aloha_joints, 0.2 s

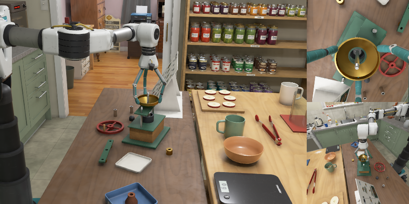R joints 87 22 -89 82 87 -89 -96, 656 -58 186, 0 1 -100, -92 40 0, 93, tips 0 -55 199, 47 25 199, -42 26 199. Torso joints 475. Base. Camera 564 -1395 700, 8 93 -37, 100 -8 3
[1.519, 0.378, -1.558, 1.427, 1.517, -1.552, -1.684, 0.53, 0.000, -0.055, 0.199, 0.047, 0.025, 0.199, -0.042, 0.026, 0.199, 0.475, 0.000, 0.000, 0.000]

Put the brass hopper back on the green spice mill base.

[1.477, 0.370, -1.576, 1.414, 1.483, -1.518, -1.688, 0.45, 0.000, -0.030, 0.196, 0.017, 0.005, 0.193, -0.018, 0.006, 0.194, 0.474, 0.000, 0.000, 0.000]
